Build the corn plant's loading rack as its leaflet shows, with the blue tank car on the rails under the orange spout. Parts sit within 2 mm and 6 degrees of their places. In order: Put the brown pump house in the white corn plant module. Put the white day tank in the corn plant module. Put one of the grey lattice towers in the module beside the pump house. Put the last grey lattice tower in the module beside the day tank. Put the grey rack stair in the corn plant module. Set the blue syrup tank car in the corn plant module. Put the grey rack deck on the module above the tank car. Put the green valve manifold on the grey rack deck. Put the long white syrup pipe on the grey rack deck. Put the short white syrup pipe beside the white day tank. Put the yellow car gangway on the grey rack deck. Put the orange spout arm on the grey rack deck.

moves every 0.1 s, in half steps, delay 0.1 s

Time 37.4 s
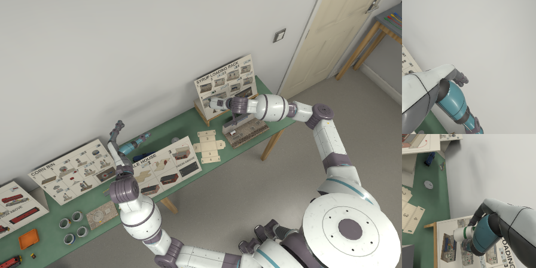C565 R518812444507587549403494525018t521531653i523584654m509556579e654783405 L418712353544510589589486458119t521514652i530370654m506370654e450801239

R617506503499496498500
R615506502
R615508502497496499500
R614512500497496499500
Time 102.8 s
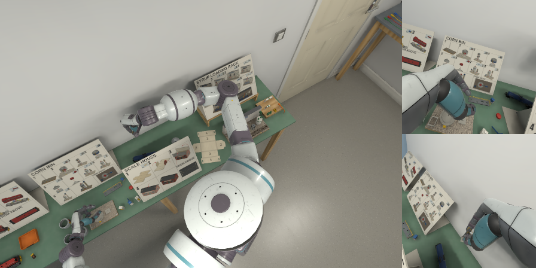C565 R392789391489599492414495551000t521544653i524573655m509556579e520766434 L337835292541571557581500442013t521466653i523419654m509446593e395781149

hold
hold
R500502500
hold
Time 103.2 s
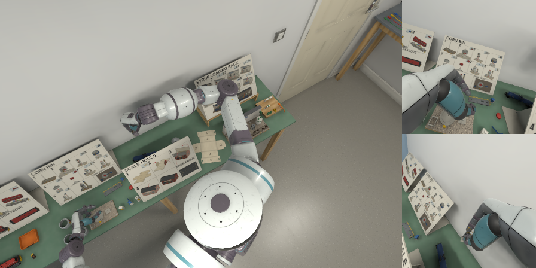C565 R392787391490599491414495551000t521544653i524573655m509556579e519765434 L336834292541571557581500442013t521466653i523419654m509446593e395781149

hold
hold
R503504501500496500500
R505508502500494500500e508518498
R506512503500492500500e510528497
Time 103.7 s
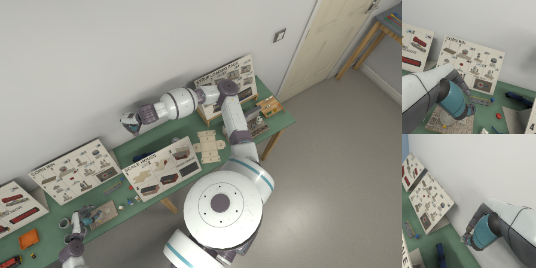C565 R393787391490599491413495550000t521544653i524573655m509556579e520766435 L336834292541571557581500442013t521466653i523419654m509446593e395781148

R508516502500488500500e512534496
R510518506500486500500e516538496
R513522507500484500500e519542497
R514522509500484500500e522546495
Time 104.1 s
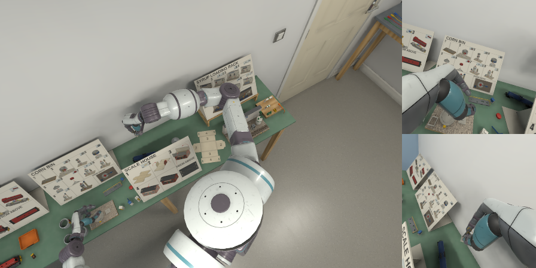C565 R395790392491599490410496542000t521544653i524573655m509556579e522772434 L336834292541571557581500442013t521466653i523419654m509446593e395781149

R517526511500482500500e523550492
R519524515500480500500e528552489
R523530517500480500500e530554488
R524530519500480500500e532554487
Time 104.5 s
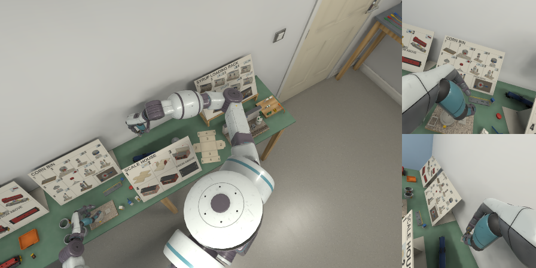C565 R399796394492599489404496528000t521544653i524573655m509556579e529785432 L336834292541571557581500442013t521466653i523419654m509446593e395781148

R525532521500480500500e531554486
R528532523500478500500e532552483
R529534525502478499500e532550483
R530532527500480500500e532548483
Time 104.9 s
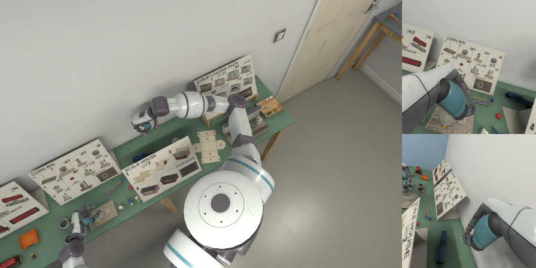C565 R404802398494599488401495515000t521544653i524573655m509556579e534793430 L336834292541571557581500442013t521466653i523419654m509446593e395781148

R530532527500482500500e529546482
R530530527500484500500e529540482
R530528527500484500500e527534483
R529528525502486499500e524530485
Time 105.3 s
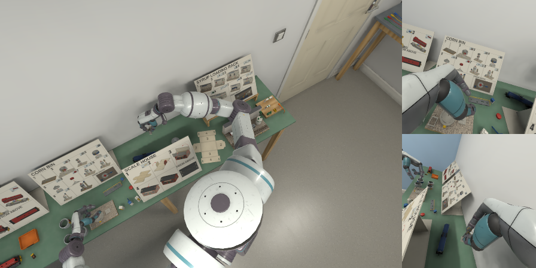C565 R410808404495599487400495502000t521544653i524573655m509556579e541802426 L336834292541571558581500442013t521466653i523419654m509446593e395781148

R526526523501488497500e520528487
R522520520500490500500e517522489
R517514516500492500500e513516491
R513512511e510510493
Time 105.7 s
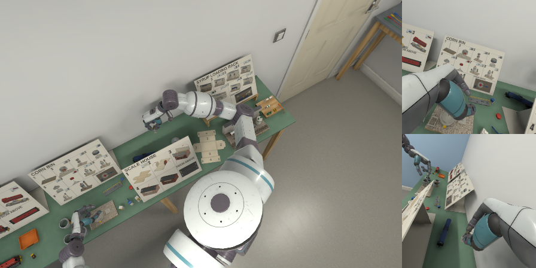C565 R416813408495599487400494493000t521544653i524573655m509556579e545808423 L336834292541571557581500442013t521466653i523419654m509446593e395781148

R508504507e503504496
R504502503
R500502500499498498500
hold
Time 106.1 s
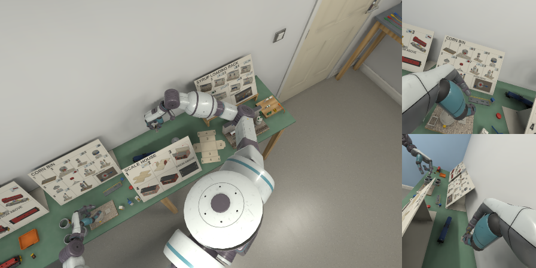C565 R417814409496599487400495492000t521544653i524573655m509556579e547810422 L337834292541571557581500442013t521466653i523419654m509446593e395781149

hold
R519496501502494499500
R538492502502486499500
R564486504501476502500
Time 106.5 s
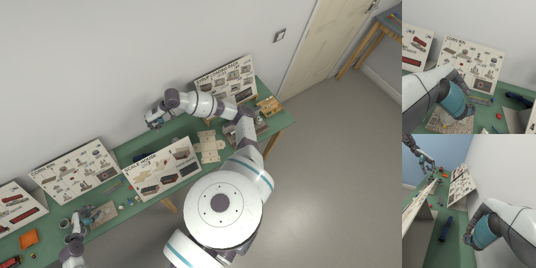C565 R421813409497599487401496487000t521544653i524573655m509556579e549808423 L336834292541571557581500442013t521466653i523419654m509446593e395781149

R581484507500468500500
R593480509499464498500
R596478510499462498500
R598480509499460498500
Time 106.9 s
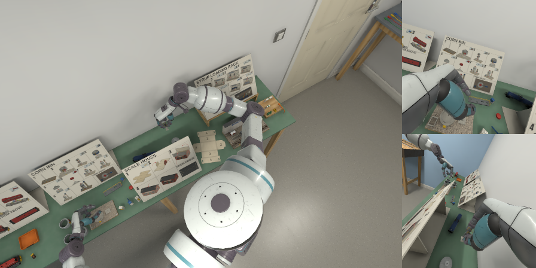C565 R436810411499599487406495467000t521544653i524573655m509556579e560804423 L337834292541571558581500442013t521466653i523419654m509446593e395781148

R597480507499460498500
R599480506498460496500
R600478508500460496500
R600478508500460496500
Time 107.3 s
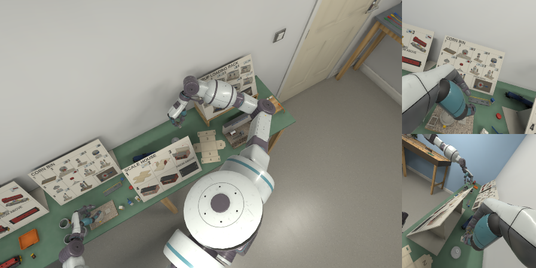C565 R458805413503599488421495439000t521544653i524573655m509556579e577794423 L336834292541571558581500442013t521466653i523419654m509446593e395781148

R598480509498460496500
R599486506498460496500
R599496506501458497500
R598510504501460497500e552468483
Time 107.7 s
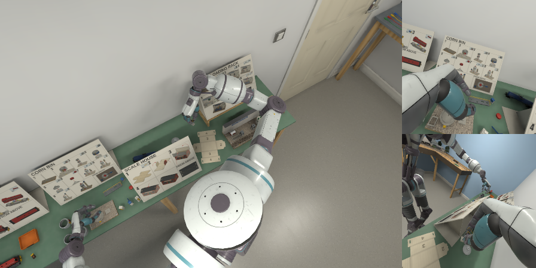C565 R476801414505599489438495422000t521544653i524573655m509556579e586788422 L336834292541571558581500442013t521466653i523419654m509446593e395781148

R592526503500462496500e543496479
R589542500500464496500e536520474
R583554498500464496500
R583562498500464496500
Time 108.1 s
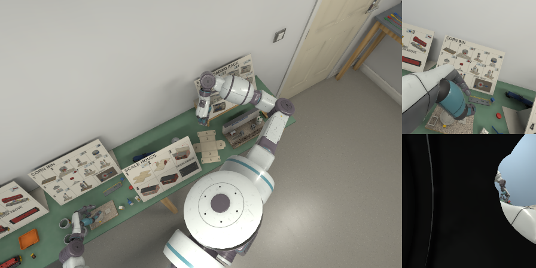C565 R494807414508599491460495408000t521544653i524573655m509556579e596786417 L337834291541571557581500442013t521466653i523419654m509446593e395781148

R585568497500464496500
R585570497500464496500
R580564498501466497500e534530461
R576560498501466497500e543494470
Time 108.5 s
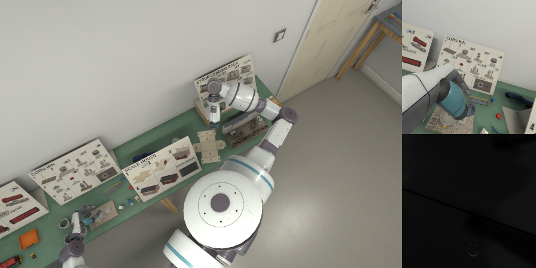C565 R512820414510599493484494401000t521544653i524573655m509556579e603796409 L337834292541571558581500442013t521466653i523419654m509446593e394781148

R576560498502468495500e551462477
R576560498502468495500e552452479
R576560498501468497500e549452478
R578562497501468497500e548458474
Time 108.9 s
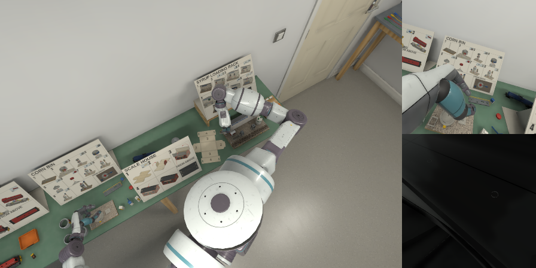C565 R529834414512599496509495401000t521544653i524573655m509556579e616790401 L336834292541571558581500442013t521466653i523419654m509446593e395781148

R582566497501466497500e544466472
R585568497503464496500e543468470
R580572505501468497500e537454480
R562570523502476499500e521438500
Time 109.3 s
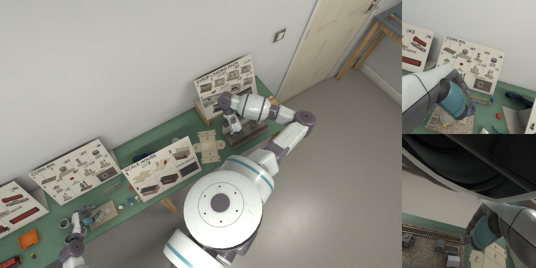C565 R544846413513599498529495405000t521544653i524573655m509556579e623786396 L337835292541571557581500442013t521466653i523419654m509446593e395781148

R542562536502486499500e501448515
R524548537e496472514
R511530526e493496508
hold
